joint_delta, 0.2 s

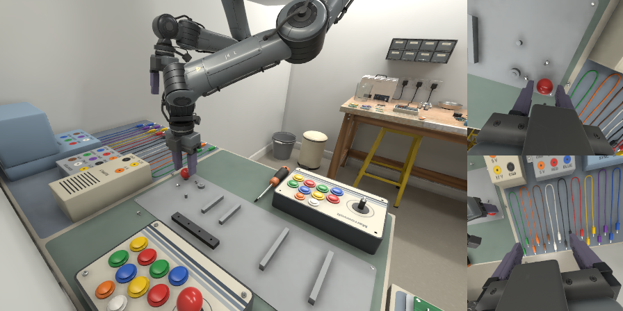R joints -31 -6 8 136 8 -95 -19, 275 -290 223, 17 0 -99, 0 -100 0, 94. L joints 40 -7 -77 49 -61 -47 134, 379 -78 41, 0 0 -100, 14 -99 0, 45. Torso joints 652. Base. Camera 750 375 400, -71 -51 -48, -60 80 4

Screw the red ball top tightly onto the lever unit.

L494489486460543519463500 B500500500
